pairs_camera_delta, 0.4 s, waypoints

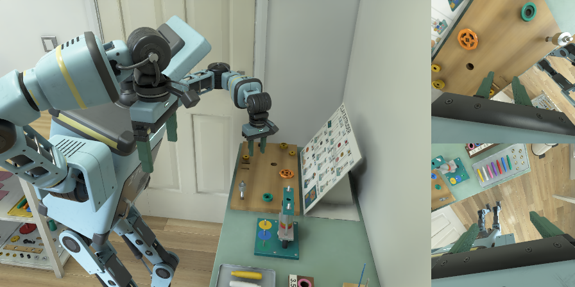R -113 14 745, 2 85 52, -30 50 -81, 110. L 161 31 1413, 2 86 52, -92 22 -33, 39. Base. Camera 904, -2 -85 -52

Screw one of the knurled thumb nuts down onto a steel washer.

R: position x=+0 y=+0 z=+0 | L: position x=-28 y=+3 z=+143 rotation rx=+0.1 ry=+2.5 rz=+1.5 | base forward=+0 left=+0 turn_left=+0.0
